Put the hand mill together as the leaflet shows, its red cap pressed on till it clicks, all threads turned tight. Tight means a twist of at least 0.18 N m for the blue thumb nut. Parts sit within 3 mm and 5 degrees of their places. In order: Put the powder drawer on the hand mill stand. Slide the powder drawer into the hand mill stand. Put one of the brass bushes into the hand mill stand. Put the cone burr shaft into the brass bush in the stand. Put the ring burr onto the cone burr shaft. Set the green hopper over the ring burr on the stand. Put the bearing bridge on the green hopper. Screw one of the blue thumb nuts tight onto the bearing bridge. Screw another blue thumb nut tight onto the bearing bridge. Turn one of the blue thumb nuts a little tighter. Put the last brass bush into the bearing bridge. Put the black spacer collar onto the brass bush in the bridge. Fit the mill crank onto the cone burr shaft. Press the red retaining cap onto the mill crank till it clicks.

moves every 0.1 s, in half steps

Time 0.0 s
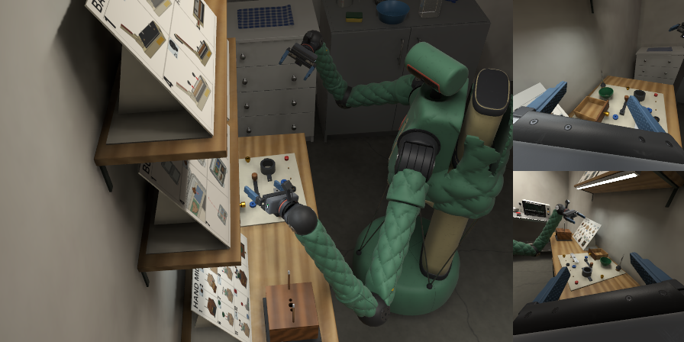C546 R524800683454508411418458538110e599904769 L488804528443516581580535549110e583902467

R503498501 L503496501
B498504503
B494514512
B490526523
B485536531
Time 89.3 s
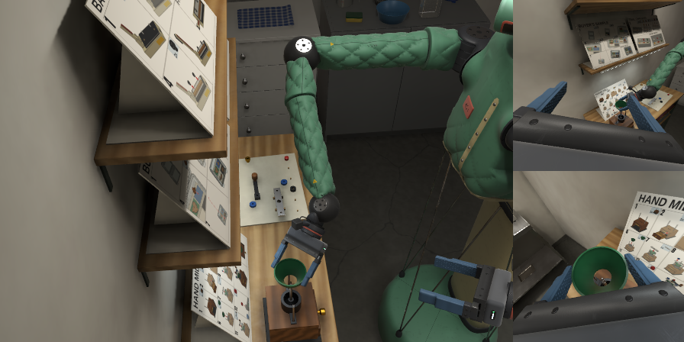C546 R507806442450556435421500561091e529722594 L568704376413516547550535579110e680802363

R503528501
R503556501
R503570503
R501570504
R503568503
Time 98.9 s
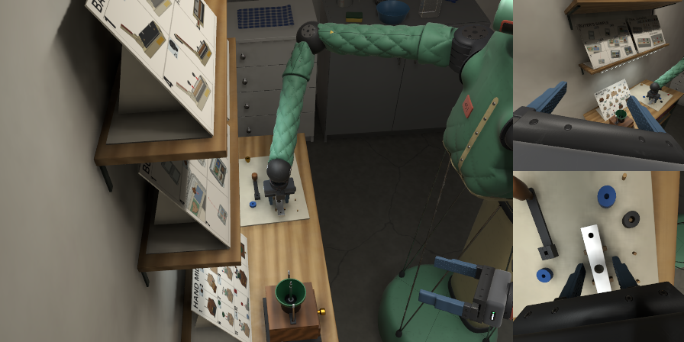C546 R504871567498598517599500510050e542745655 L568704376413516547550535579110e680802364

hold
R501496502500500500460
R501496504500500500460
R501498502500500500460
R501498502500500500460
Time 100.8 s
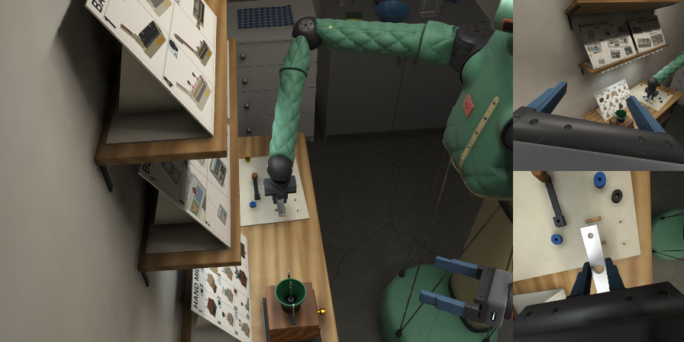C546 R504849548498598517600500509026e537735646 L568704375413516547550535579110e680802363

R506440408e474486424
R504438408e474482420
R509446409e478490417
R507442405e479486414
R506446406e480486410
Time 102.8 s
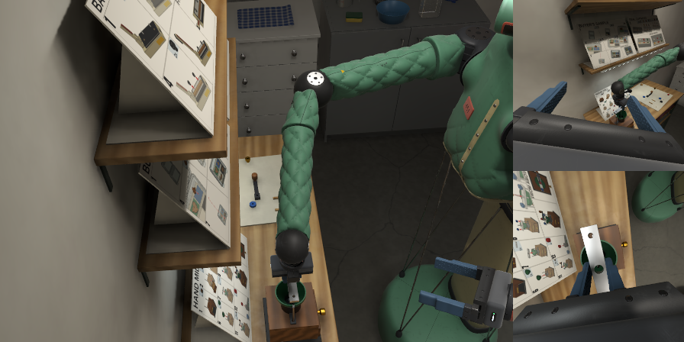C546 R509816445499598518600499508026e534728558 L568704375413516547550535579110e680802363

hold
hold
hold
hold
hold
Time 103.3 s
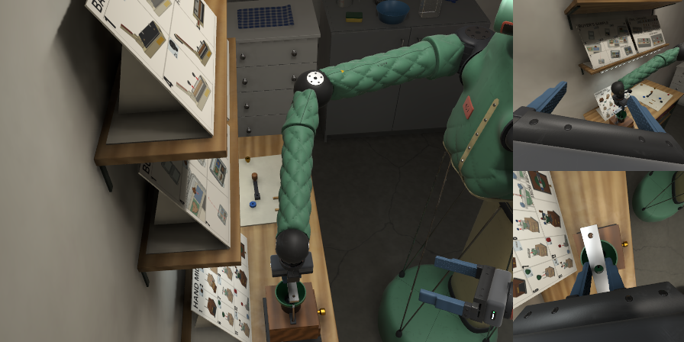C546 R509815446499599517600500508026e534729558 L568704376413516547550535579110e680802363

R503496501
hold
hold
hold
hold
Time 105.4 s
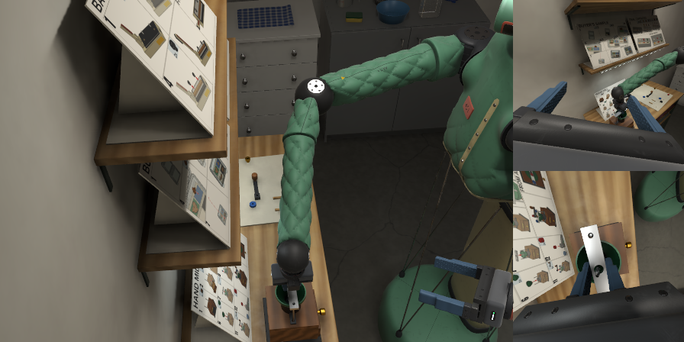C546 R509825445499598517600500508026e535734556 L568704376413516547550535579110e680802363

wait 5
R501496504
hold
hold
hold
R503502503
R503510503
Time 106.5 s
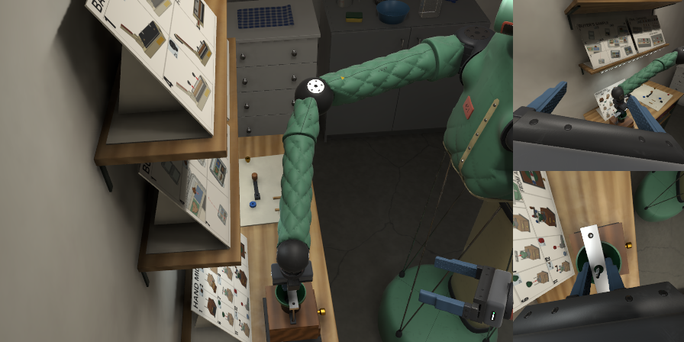C546 R509826446498598517600500508026e535734556 L568704376413516547550535579110e680802363

R501512504
R501506504
R503504503
R503504503
hold
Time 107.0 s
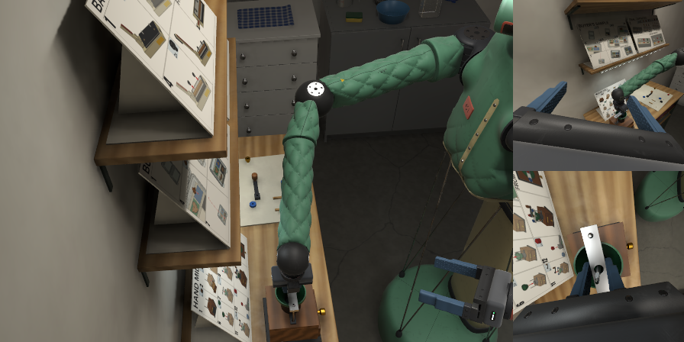C546 R509829446499598517600500508026e535736556 L568704376413516547550535579110e680802363

hold
hold
R503502501
R503506501
R503504501
R503500501500500500518
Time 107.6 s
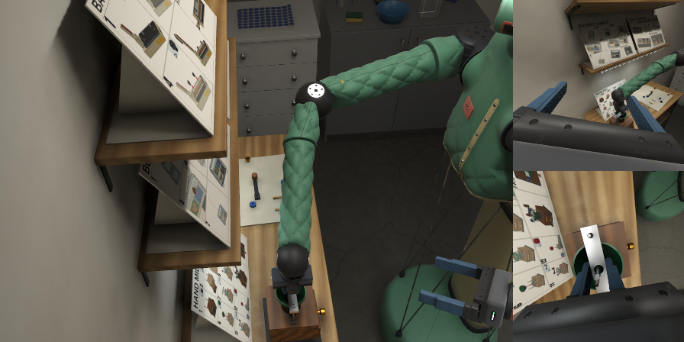C546 R509830446499598517600500507026e535737555 L568704376413516547550535579110e680802363

hold
hold
hold
hold
hold
R501464504e505488482
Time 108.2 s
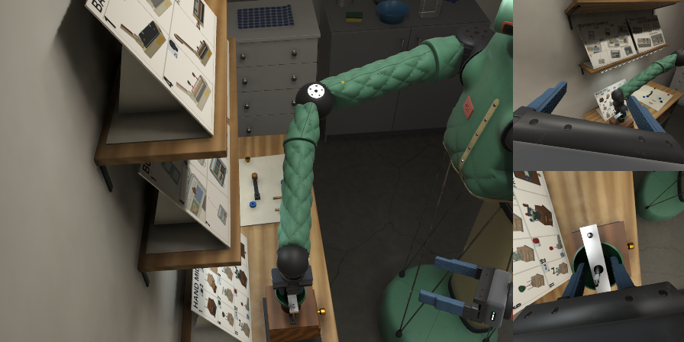C546 R509831445499598518600500507044e535737555 L568704376413516547550535579110e680802363

R502434508500498500503e501470489
R505424523499488498500e495468516
R510432545498474494500e487472538
R505440568496468493500e484472562
R500452586496466493500e483478571
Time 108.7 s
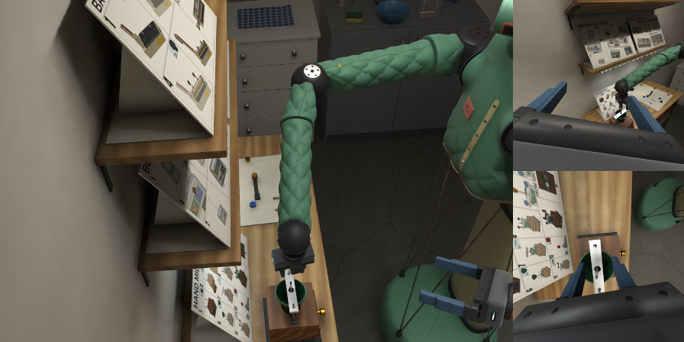C546 R510814454499599516597498524047e532726567 L568704376413516547550535579110e680802363

R495466596498464494500e486484580
R493476595498464494500e489496577
R488478594498464494500e492498580
R485484597498464494500e495498583
R485488597498464494500e498500580
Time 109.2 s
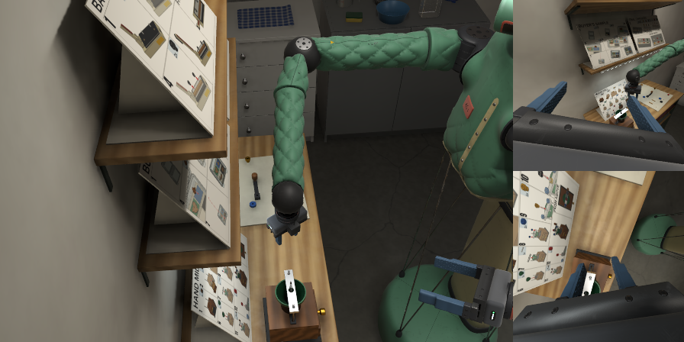C546 R507807480499599513583494555047e529721595 L568704376413516547550535579110e680802363

R485490597498464494500e501500575
R483492598498464494500e505502580
R480496597496466495500e507504573
R480502597497466497500
R480506595499464496500
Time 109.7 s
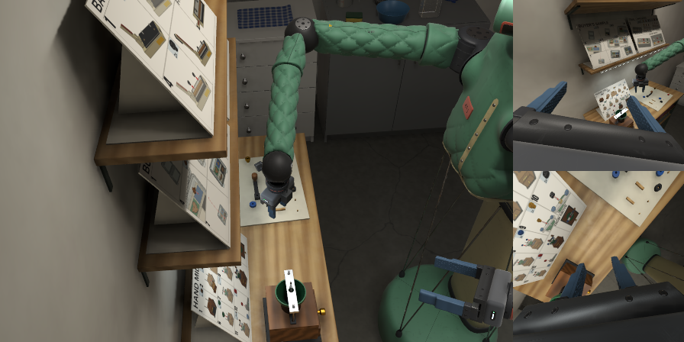C546 R501807506499600510560493580047e531719621 L568704376413516547550535579110e680802363

R478514595499464496500
R477518591497464497500e514518565
R477524591497464497500e516516562
R477530591497464497500e516520558 Le498498501
R477540587497466497500e515530548
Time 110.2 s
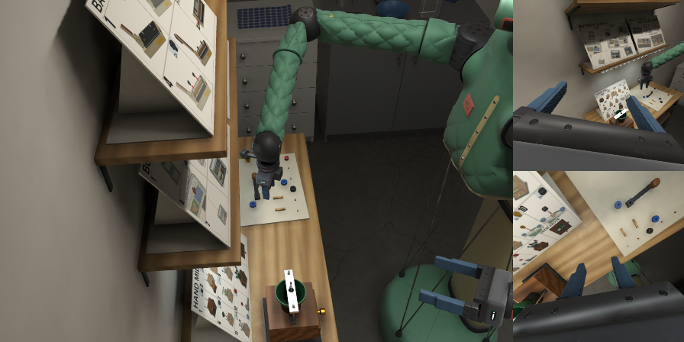C546 R495813530499600507529494596047e536722642 L568704376413516547550535579110e681802364

R474544584497464499500e517532547 Le496500493
R474546576497464499500e514528537
R477560572497464499500e512536532
R475560565497464499500
R475568560497464499500
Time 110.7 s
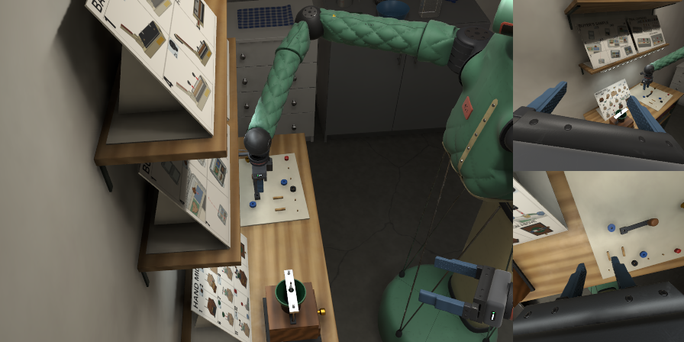C546 R487828551500600504494496600047e541731655 L568704376413516547550535579110e680803363

R477574553497464499500
R479582551496464499500e506548504
R479584540496466499500e503546495
R481586533496466501500e497550484
R485578524498468501500e496550480
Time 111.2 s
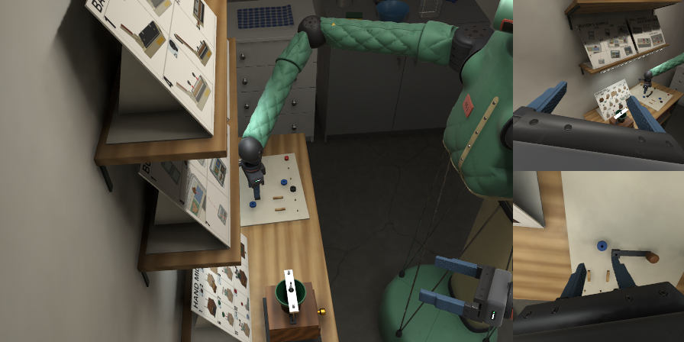C546 R481851563500600501461499592047e544742658 L568704376413516547550535579110e680802364

R487564517498472501500e495546478
R493538511498482501500e497528484
R500514506
R501500504
hold
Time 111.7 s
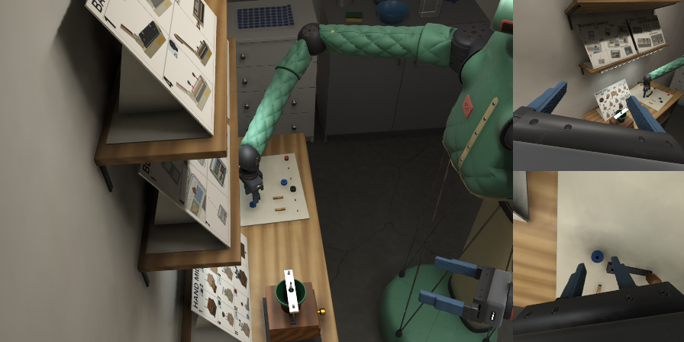C546 R478861565500600500449500586047e544747657 L568704376413516547550535579110e680802364

hold
hold
hold
hold
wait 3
R502512499
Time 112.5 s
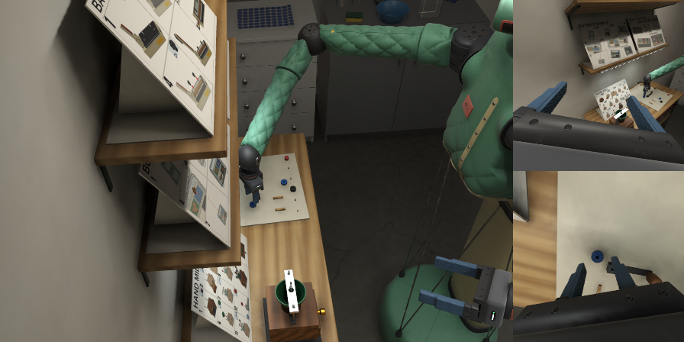C546 R478861565500600500449500586047e544747657 L568704376413516547550535579110e680802364

R502530499
R503540501
R503538503
R503528501
R503516501
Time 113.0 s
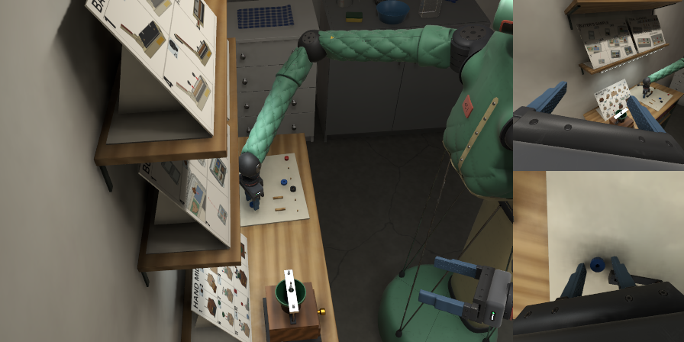C546 R478871565500600500449500586047e544753655 L568704376413516547550535579110e680802364

R503506501
hold
R501498502498500501460
R501498502500500500460e493500483
R503498503500500500460
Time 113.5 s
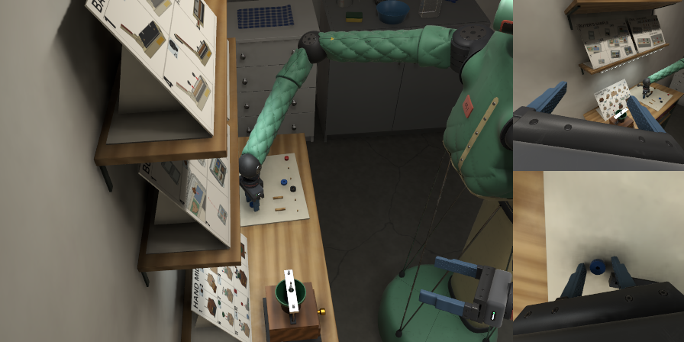C546 R478872565500600500449500586046e543754654 L568704376413516547550535579110e680802364

hold
R503498503500500500475
hold
R501496502
hold
hold
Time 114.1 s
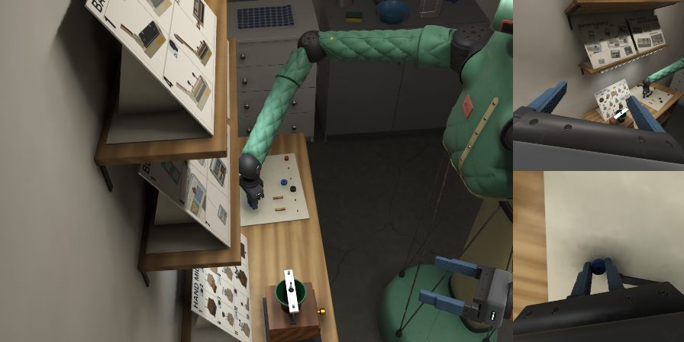C546 R478872565500600500449500586024e543753654 L568704376413516547550535579110e680802364

hold
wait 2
R503486501
R504472499
R509454482500498500500
R519444460500494500500
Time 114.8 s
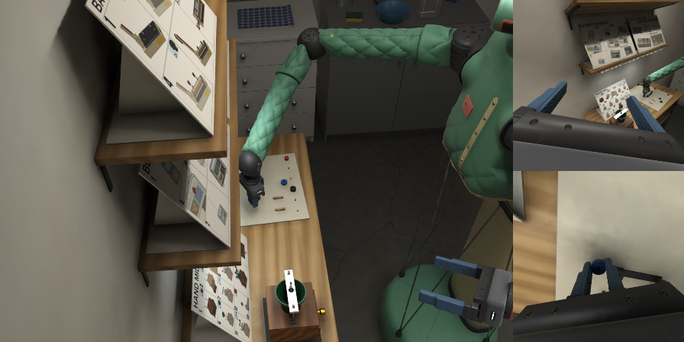C546 R480865562500600500448500585024e543751655 L568704376413516547550535579110e680802364

R527444439500492500500
R537450425500492500500e477482455
R543456417500492500500e475482447
R542458415500492500500e476488445
R544462415500492500500e477496442
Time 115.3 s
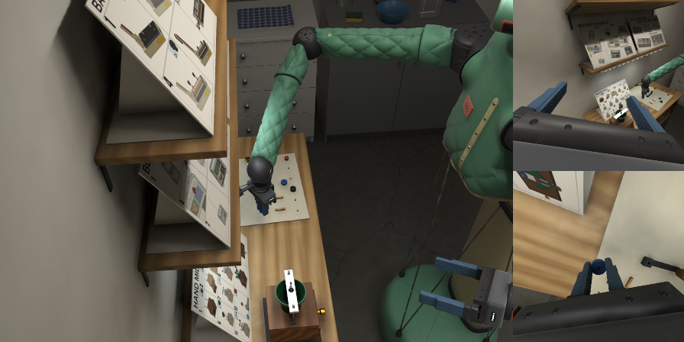C546 R490853540500600500441499581024e538745646 L568704375413516547550535580110e680802364

R544462415500492500500e479496440
R547464416499492498500e480496437
R546464414497490499500e478492431
R546466414498490501500
R546468414500492500500
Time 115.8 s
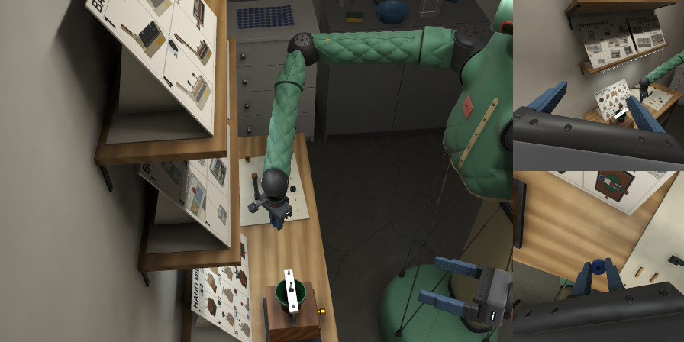C546 R502844516500600500435500576024e533741631 L568704376413516547550535579110e680803363

R543464413500492500500
R545466410500490500500e484496417
R542468413500492500500e486492416
R541468411500492500500e488496411
R540468409498492501500e492504408
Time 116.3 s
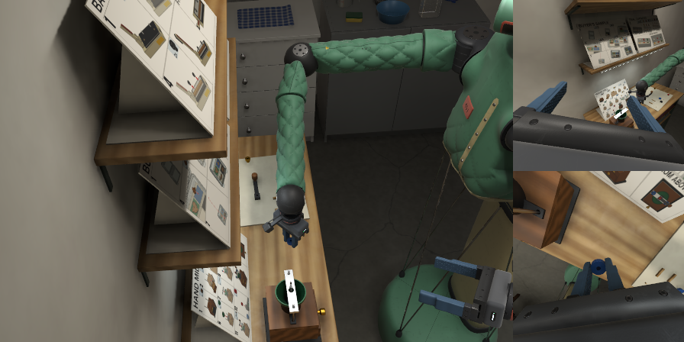C546 R513836491500600500429500570024e529738612 L568704375413516547550535579110e680802363

R540466408498492501500e494498409
R537470411500492500500
R531470408500490500500
R526468405498490501500
R523470407498492501500e508502399
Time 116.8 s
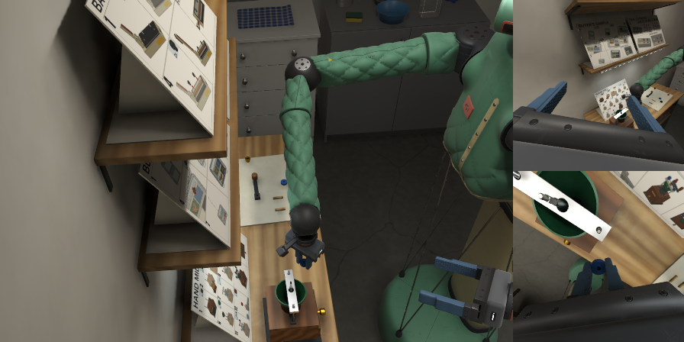C546 R521828465500600500423500564024e529737589 L568704375413516547550535579110e680802363

R515470403498492501500e511500391
R505472404500492500500e516504394
R489476405500492500500e522512390
R471480410499492503500e525512393
R460488433499492503500
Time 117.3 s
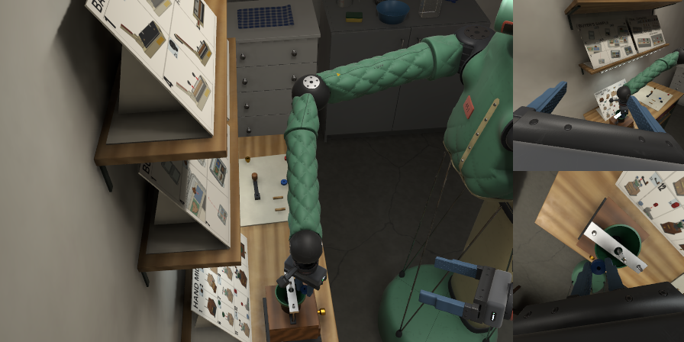C546 R518823438500600500418500558024e533736563 L568704375413516547550535579110e680802363

R457492459498494501500
R472494484
R491496499
hold
hold
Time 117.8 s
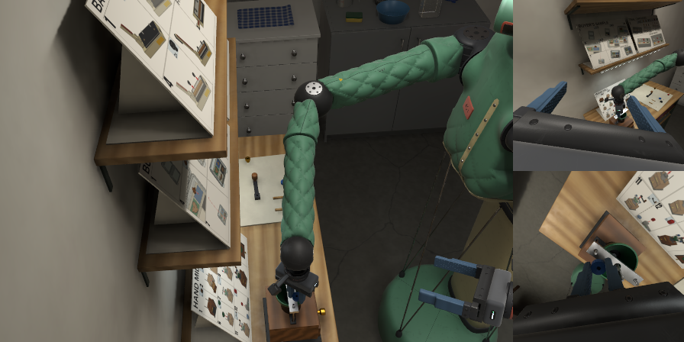C546 R513822434500600500417501556024e535738558 L568704376413516547550535579110e680802363

hold
hold
hold
hold
hold
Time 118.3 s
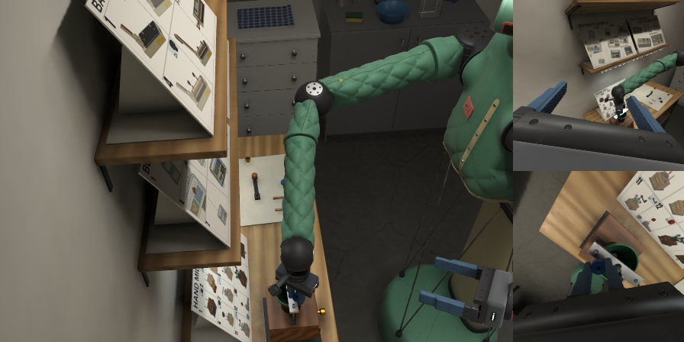C546 R513822434500600500417500556024e535738557 L568704375413516547550535579110e680802363

hold
hold
R493498490
R484500478
R489500480
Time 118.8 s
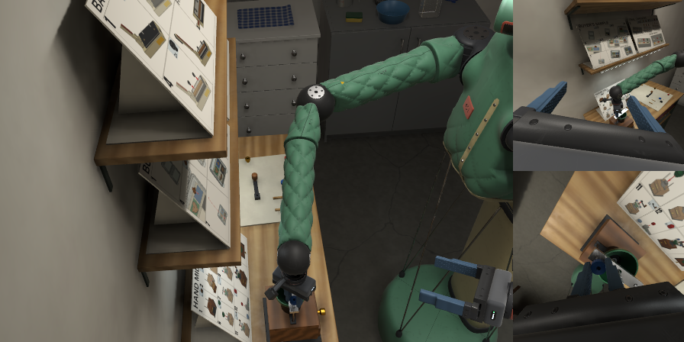C546 R510823431501600500417501556024e536739554 L568704376413516547550535579110e680802363

R498498492501500502500
R500498500
R501498504
R502500506
R501500504
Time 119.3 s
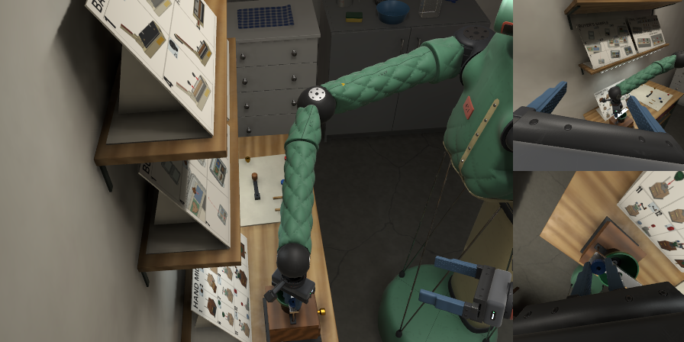C546 R510823431500600500417500556024e536739553 L568704376413516547550535579110e680802363

R503502501
R503504501
hold
hold
hold
hold
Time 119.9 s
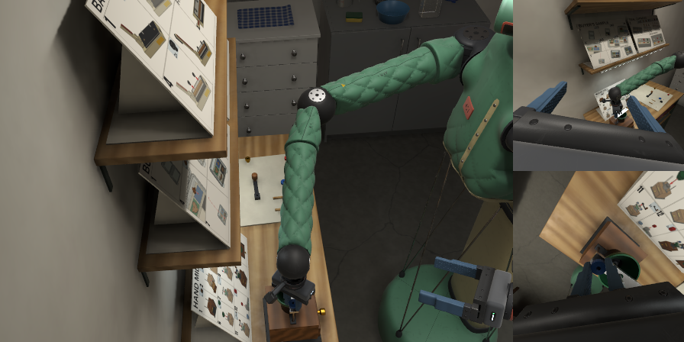C546 R510824430500600500417500556024e537740552 L568704375413516547550535579110e680802363

hold
hold
R503496503
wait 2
R503502503
R503508503
R501508504
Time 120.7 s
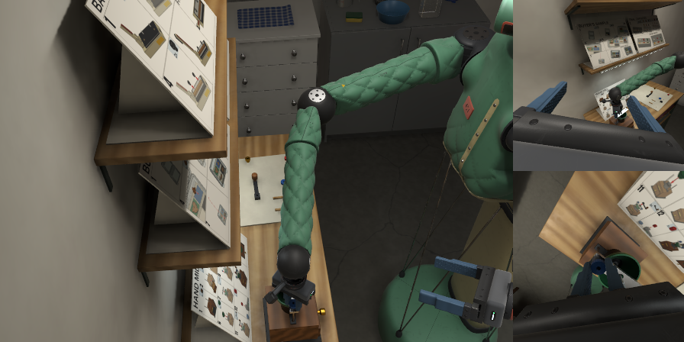C546 R510825431500600500417500556024e537741552 L568704376413516547550535579110e680802363

R501502504500506500500e510508478
R502498506500542500500e508506480
R502500506500582500500
R502500506500602500500e508512480
R501498504500604500500
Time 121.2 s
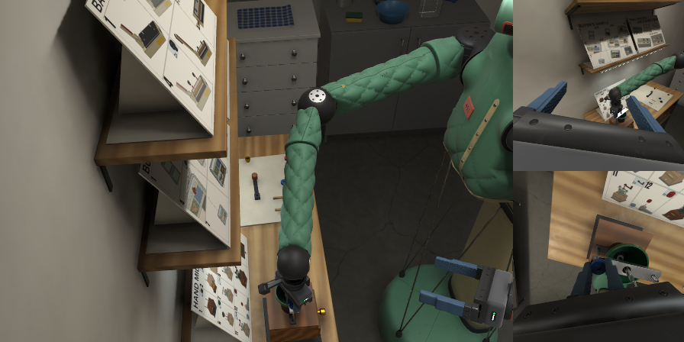C546 R510826430500600500455500589024e537740552 L568704376413516547550535579110e680802363

R503498503500604500500e509510476
R503498503500604500500
R503498503500604500500e509508476
R501498504500606500500
R501498504500604500500e509510474
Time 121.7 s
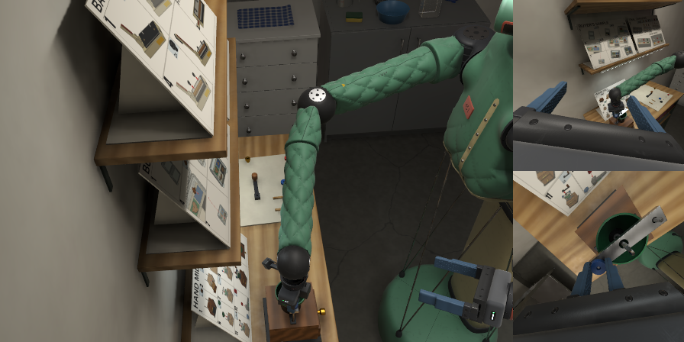C546 R510826431500600500550500587024e537740552 L568704376413516547550535579110e680802363

R501498504500602500500
R501498504500602500500e509510474
R501498504500602500500
R503498503500604500500e509510476
R501498504500602500500
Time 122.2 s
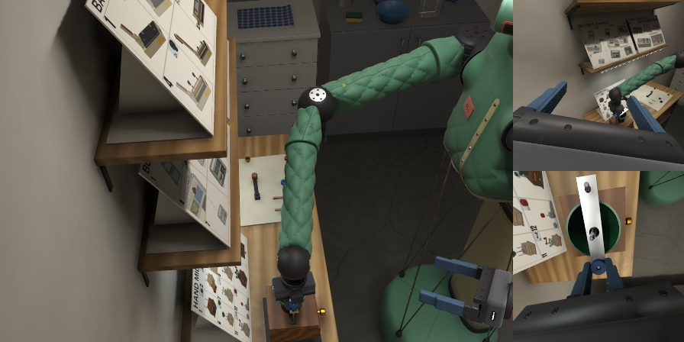C546 R510826431500600500600500507024e537739552 L568704376413516547550535579110e680802363

R501498504500602500500e509510476
R501498504500602500500
R501498504500604500500e509506476
R501498504500604500500
R501498504500604500500e508512480
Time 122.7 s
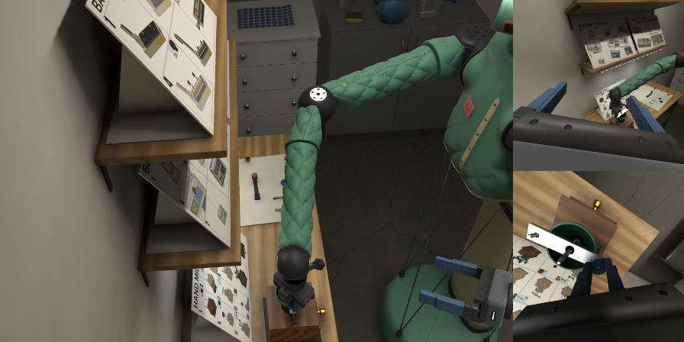C546 R510826431500600500563500422024e537739552 L568704376413516547550535579110e680802363

R501498504500604500500e508512480
R501498504500604500500e508510480
R501498504500604500500e509504476
R501498504500602500500
R501498504500602500500
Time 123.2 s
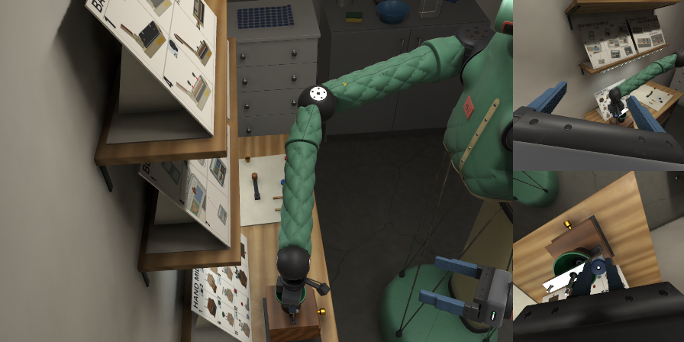C546 R510826430500600500471500404024e537738552 L568704376413516547550535579110e680802363

R501498504500604500500e508508480
R501498504500604500500
R501498504502602499500e510508474
R501498504500596500500
R501498504500558500500
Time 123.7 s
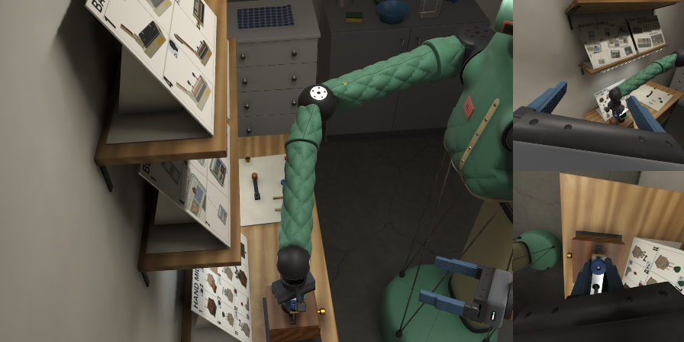C546 R510826430500600500405500470024e537737551 L568704376413516547550535579110e680802363

hold
R502498506500504500500
hold
hold
R501498504500498500511
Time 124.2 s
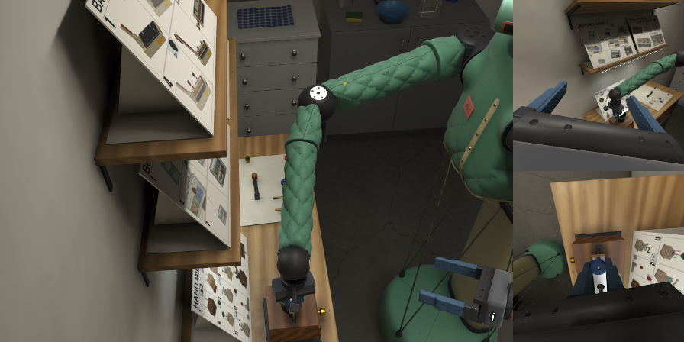C546 R510826430500600500402500479024e537737552 L568704375413516547550535579110e680802363

hold
hold
R503496503
hold
hold
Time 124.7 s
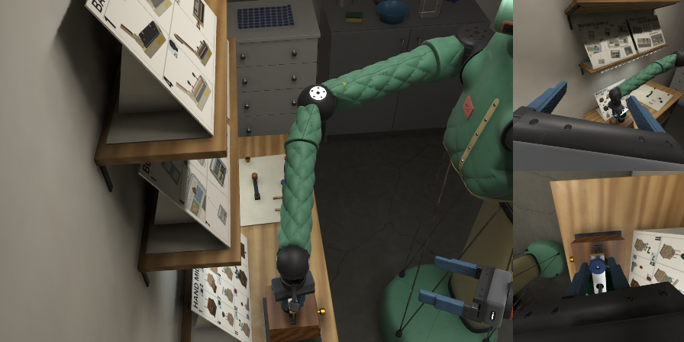C546 R510826431500600500402500478035e537737552 L568704376413516547550535579110e680802363

R504496501500492500500
R503498501500456500500e510512478
R503498503500416500500
R503496503500398500500e509516482
R503496503500394500500
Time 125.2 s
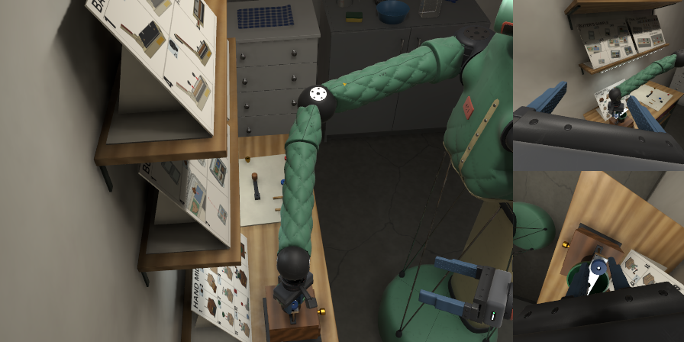C546 R510826431500600500434500425035e537738552 L568704376413516547550535579110e680802363

R501496504500392500500e509514476
R501498504500394500500
R503496501500394500500e510516480
R503498503500394500500
R503496503500392500500e509516482
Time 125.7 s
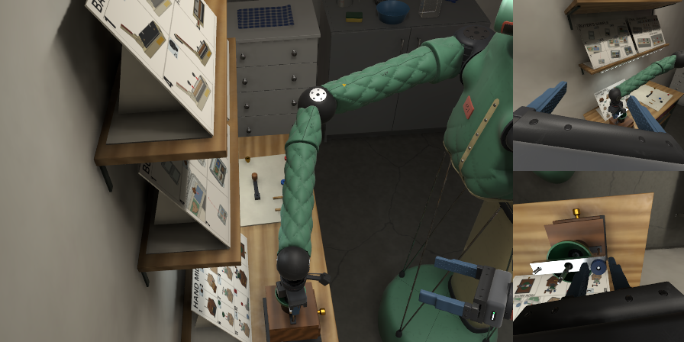C546 R510827431500600500529500404035e537739552 L568704376413516547550535579110e680802363

R503498503500396500500e510512478
R501496502498396501500
R501496504498394501500e507514483
R503498503500392500500
R503494501500394500500e510512478
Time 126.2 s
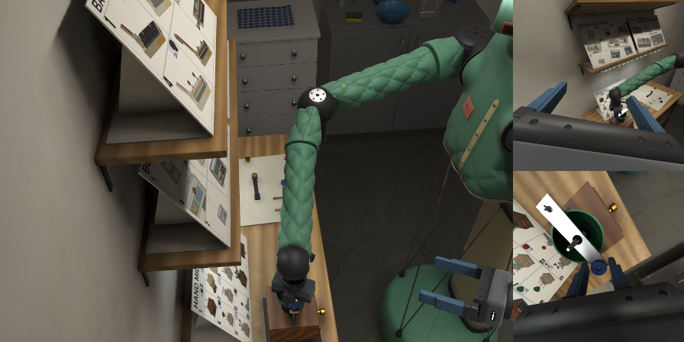C546 R510827431501600500596500474035e537740552 L568704376413516547550535579110e680802363

R503496501500394500500
R501496504501396502500e509512476
R503498503500394500500
R503494503500394500500e509510482
R501496504500392500500
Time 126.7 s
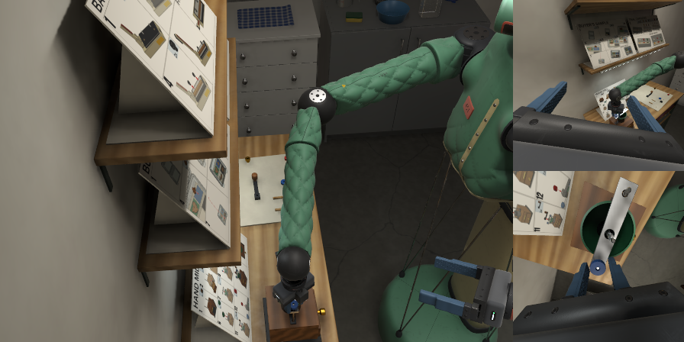C546 R510826431500600501575500567035e537740552 L568704376413516547550535579110e680802363

R501496502498394501500e508510480
R503498501498394501500
R501496504500392500500e509512476
R503496503500394500500
R503496503498394501500e507512483
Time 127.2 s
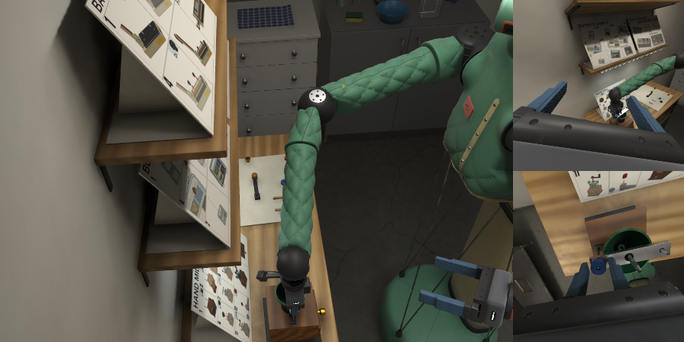C546 R510826430500600500484500599035e537741552 L568704376413516547550535579110e680802363

R503498503500394500500
R501496504500392500500e509512476
R503496501500392500500
R501496504498400501500e508510479
R503498503498438501500
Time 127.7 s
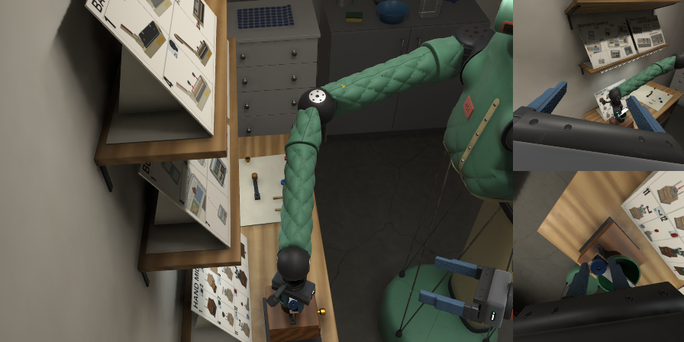C546 R510826431500600500410500544035e537741552 L568704376413516547550535579110e680802363

hold
R503496503500498500500
R503496501500500500465
R503496501
hold
